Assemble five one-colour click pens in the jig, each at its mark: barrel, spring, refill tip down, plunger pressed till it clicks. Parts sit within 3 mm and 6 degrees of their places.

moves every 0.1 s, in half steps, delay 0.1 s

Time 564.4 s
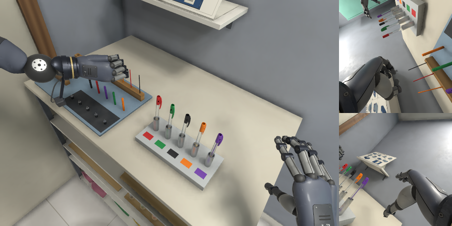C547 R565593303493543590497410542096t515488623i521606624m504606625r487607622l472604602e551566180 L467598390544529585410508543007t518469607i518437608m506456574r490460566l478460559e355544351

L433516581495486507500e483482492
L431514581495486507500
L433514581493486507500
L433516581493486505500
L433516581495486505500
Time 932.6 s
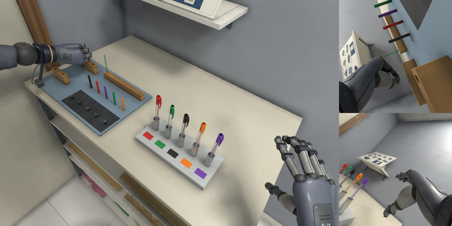C547 R565594303493542590496409542096t515488623i521606624m504606625r487607622l472604602e551566181 L424617432516538591401500517000t515458625i517447626m506456569r490459562l479460556e352573331

R499464496482500499500
R499452496473500498500 Li500504499
R499446496469502498500 Lt500496499
R499448496471502498500 Li501504499
R500458498478500499500 Lt500497499
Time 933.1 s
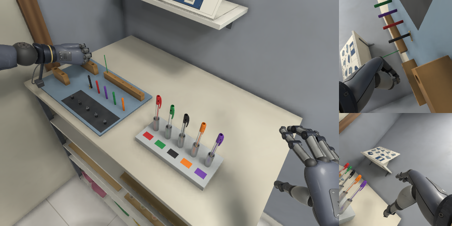C547 R565585302494559581496419558096t515488623i521606624m504606625r487607622l472604602e556552176 L424617432516538591401500517000t515459624i516447626m506456569r490459562l479460556e352573331

R500472498484500498500 Li501503499
R500488498
R502496498
hold
R500500500
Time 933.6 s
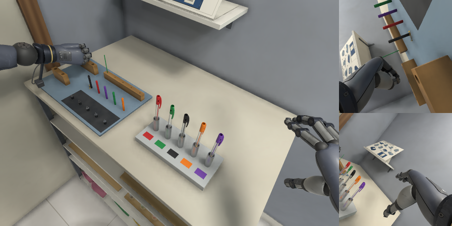C547 R565578301495568573495427568096t515488623i521606624m504606625r487607622l472604602e558542175 L424617432516538591401500517000t515459624i517447626m506456569r490459562l479460556e352573331

L500498500
L500488500
L500472500
L498450500
L500432500
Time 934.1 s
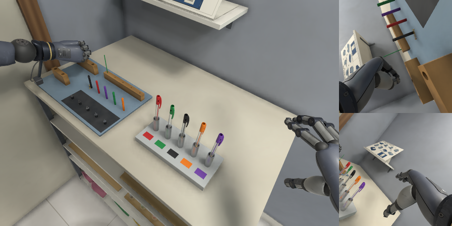C547 R565578301495568573495427568096t515488623i521606624m504606625r487607622l472604602e558542175 L424611432515538591401500517000t515459624i517447626m506456569r490459562l479460556e348568333

L500416500
L502408500
L502410500
L500422500
L498444500
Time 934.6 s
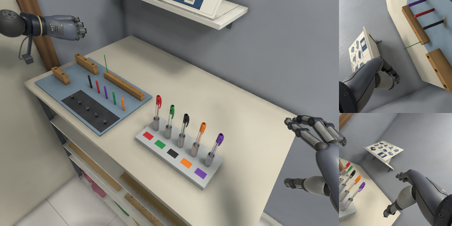C547 R565578301495568573495427568096t515488623i521606624m504606625r487607622l472604602e558542175 L424590432515538591401500517000t515459624i517447626m506456569r490459562l479460556e342548338

L498464500
L500482500
hold
hold
hold
hold
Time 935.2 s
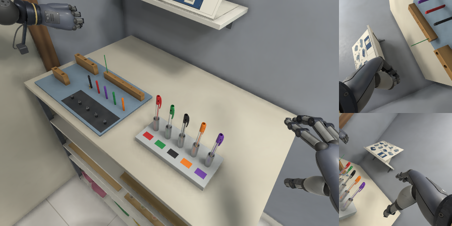C547 R565578301495568573495427568096t515488623i521606624m504606625r487607622l472604602e558542175 L424584432516538591401500517000t515459624i517447626m506456569r490459562l479460556e340539340

hold
Lt500503501i500495502m500501504
Lt499520503i500476503m499499521
Lt499535502i502464502m498480545r500500502l500501501
Lt501540500i505457497m500448548r500501503l500501502
Lt501532497i506471496m501440531r500501503l500501503
Lt501522496i505483496r500500502
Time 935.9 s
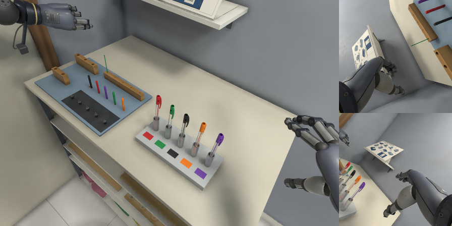C547 R565578301495568573495427568096t515488623i521606624m504606625r487607622l472604602e558542175 L424584432516538591401500517081t515502626i521400626m505411625r490460565l479461558e340539340

Lt500511497i502494498m501482500
Lm500495499r500500501
L500498500t500493501i500504501m500503499
L502486500t500489501i500512501m500512499
L502474500t500486501i500515501m500512500
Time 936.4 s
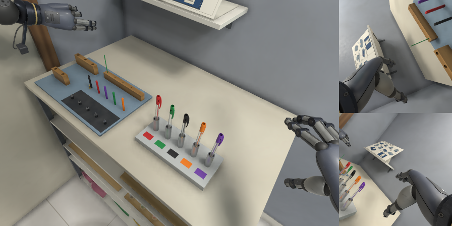C547 R565578301495568573495427568096t515488623i521606624m504606625r487607622l472604602e558542175 L424583432516538591401500517090t515505624i523400625m506399625r490460566l478461559e340538340

L500470500t500488500i500512500m500513500
L502470498t500488500i500511500m500513501
L502470500t500487500i500512500m500512500
L500470500t500487500i500512500m500512500
L498472500t500489500i500512500m500512500
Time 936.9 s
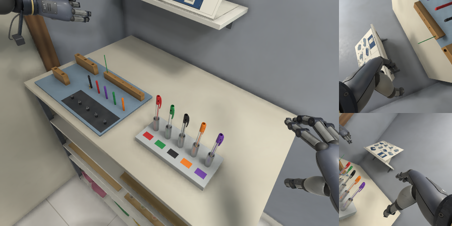C547 R565578301495568573495427568096t515488623i521606624m504606625r487607622l472604602e558542175 L425575432516537591401500517053t515487625i523419625m506418625r490460566l478461559e340532340

L500472500t500491500i500512500m500512500
L500476500t500491500i500507500m500511500
L502486500t500497500i500506500m500505500
Lt500496500m500503500
Lt500498499i500502499
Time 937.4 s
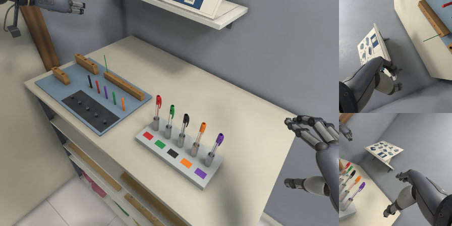C547 R565578301495568573495427568096t515488623i521606624m504606625r487607622l472604602e558542175 L424570432516537591402500517026t515475625i523433626m506433625r490460566l478461559e339528340

Lt500492498i500504499m500505499r500500499l500500499
Lt500499500i500501500m500501500r499500500l500500501
L500498500500500500500t500495499i500502500m500502499r500500499l501500500
L502496500t500502501i500498500m500498500r500500501l501500501
L507492503501500496500
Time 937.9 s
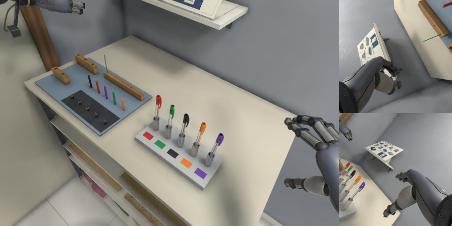C547 R565578301495568573495427568096t515488623i521606624m504606625r487607622l472604602e558542175 L425570432516538591402500517018t515469623i523437625m506437625r490460566l479461559e339528340

L513484506505498493500
L517476508507498491500
L524468509506498489500
L526462512508496485500
L526458514508492483500e514510510
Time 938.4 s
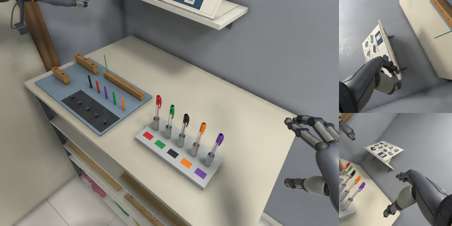C547 R565578301495568573495427568096t515488623i521606624m504606625r487607622l472604602e558542175 L430563435518531593402509516022t515472624i523435625m506435625r490460566l479461560e341528342

L527456516508490483500e514512512
L523456519508488483500e514516510
L519454519507486481500e516518512
L515460520503482481500e516516512
L511466521500480484500e518516513
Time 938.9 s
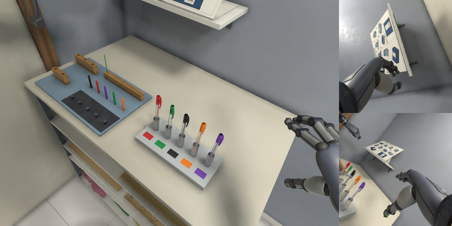C547 R565578301495568573495427568096t515488623i521606624m504606625r487607622l472604602e558542175 L435552440512524596403523506022t515472624i523435625m506435625r490460566l479461560e344532345

L507478519494478487500e520522513
L505490518488478490500e520520513
L502504512483478492500e520522511
L501514506477480497500e520526509
L495530505472480500500e522530509
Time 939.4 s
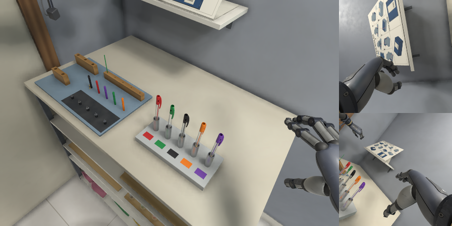C547 R565578301495568573495427568096t515488623i521606624m504606625r487607622l472604602e558542175 L436550444494535593407532482022t515472624i523435625m506435625r490460566l479461560e351538349

L479548509462476500500e524534509
L469568507452474501500e525540506
L471582492446480502500e525540504
L478588473442488503500e522540501
L488586457440498503500e522540499
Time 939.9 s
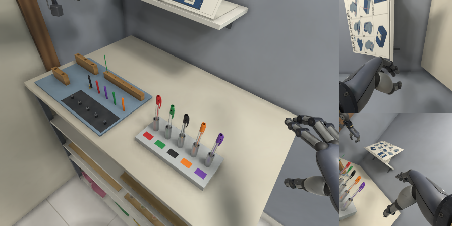C547 R565578301495568573495427568096t515488623i521606624m504606625r487607622l472604602e558542175 L429567443478567571412518456022t515472624i523435625m506435625r490460566l479461560e356546350

L497580442439506501500e522542497
L504570433441514499500e519540495
L508558430447520496500e517536493
L510544432452524493500e515532494
L508534434458524490500e513528492
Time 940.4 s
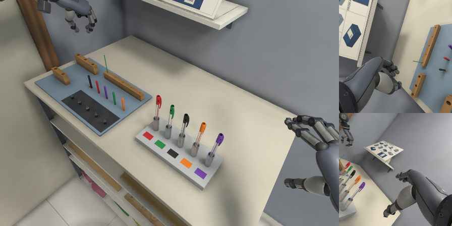C547 R565578301495568573495427568096t515488623i521606624m504606625r487607622l472604602e558542175 L429587425484594530407496463022t515472624i523435625m506435625r490460566l479461560e361557349

L509522438464524487500e511526492
L508514446470522488500e509522493
L506510457476520489500e507518495
L505504467482516490500e507514495
L503502477489510492500
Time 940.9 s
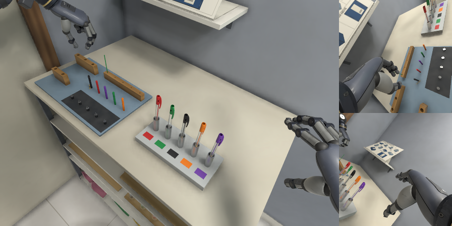C547 R565579301495568573495427568096t515488623i521606624m504606625r487607622l472604602e558542175 L432592410497600504401498484022t515472624i523435625m506435625r490460566l479461560e363563347

L502500488493506495500
hold
L500500500
hold
hold
L500512500
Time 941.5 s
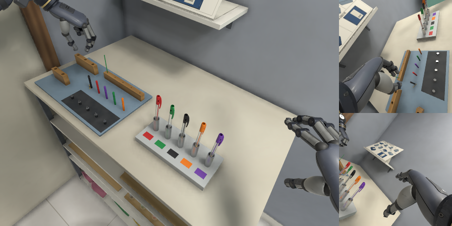C547 R565579301495568573495427568096t515488623i521606624m504606625r487607622l472604602e558542175 L432592407500600500401500488022t515472624i523435625m506435625r490460566l479461560e363565346

L500528500
L500550500
L498566502
L498574500
L500572500502498502500
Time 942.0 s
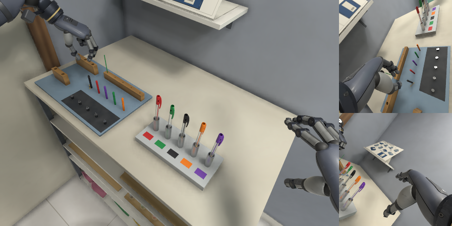C547 R565579301495568573495427568096t515488623i521606624m504606625r487607622l472604602e558542175 L432604407500600500401500488022t515472624i523435625m506435625r490460566l479461560e364568344

L500554500
L500536500
L500518500
hold
hold
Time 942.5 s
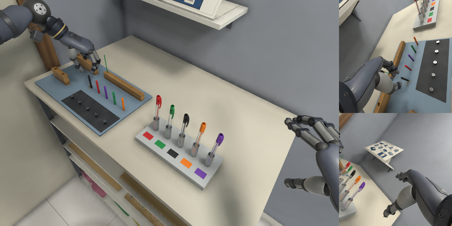C547 R565578301495568573495427568096t515488623i521606624m504606625r487607622l472604602e558542175 L432615407499600501401500487022t515472624i523435625m506435625r490460566l479461560e365572342

Lt500498500i500502500m500502500
Lt500494499i500501500r500500499l500500499
Lt500498500i500501500l500500499
Lt500495499i500501500m500502500
Lt501490497i500505499m500505498r500500497l500499498
Lt500502500i500501500m500500501r500500501l500500501
Lm500498501r500500501
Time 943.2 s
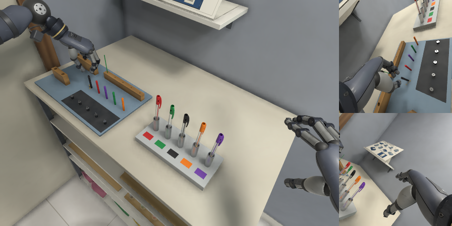C547 R565578301495568573495427568096t515488623i521606624m504606625r487607622l472604602e558542175 L432615407499600501401500487011t516464623i523437625m506439624r490460565l479461558e365572342

Lt499507502
hold
L500500498
L501506496500502498500
L501516492
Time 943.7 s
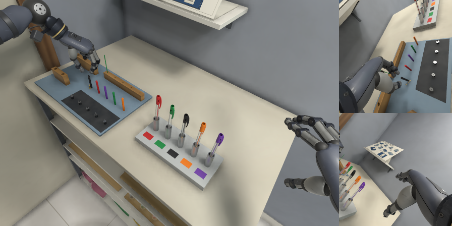C547 R565579301495568573495427568096t515488623i521606624m504606625r487607622l472604602e558542175 L432615407500600501401500487018t515470624i523437625m506437625r490460566l479461560e365572342

L501528492
L501534494498500500500
L501532496
L502524498
L500512500
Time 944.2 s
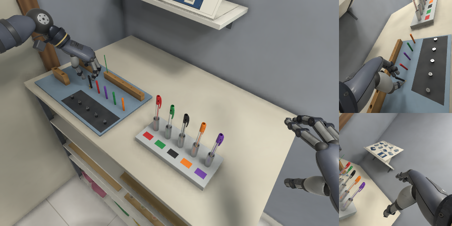C547 R565578301495568573495427568096t515488623i521606624m504606625r487607622l472604602e558542175 L433622406500600499401500488018t515470624i523437625m506437625r490460566l479461560e366575340

L500504500
hold
Lt500495500i500502501m500505500
Lt500494500i500503501
Lt500494500i500505500m500506500
Lt500495500i500506500m500506500
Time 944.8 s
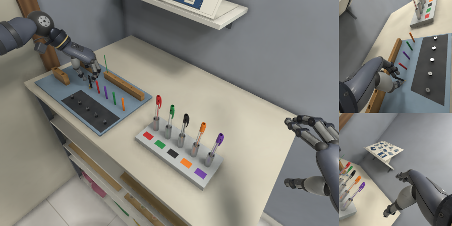C547 R565579301495568573495427568096t515488623i521606624m504606625r487607622l472604602e558542175 L433623406500600500401500488010t515465625i523439626m506441626r490460566l479461560e366575340

Lt500495500i500506500m500506500
Lt500495500i500506500m500506500
Lm500502500
Lt500499499i500501499m500500499l500500499
Lr500500499
